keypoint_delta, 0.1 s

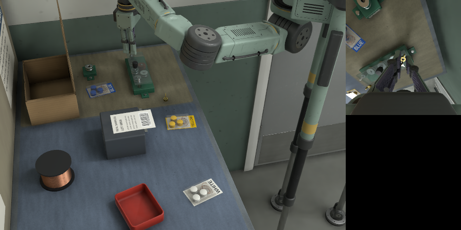R -143 825 1299, -1 100 0, 28 0 96, 11. Base. Camera 895, 0 66 76, 100 0 0

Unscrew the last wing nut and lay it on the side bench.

R500490500501500504499500496 B500500500
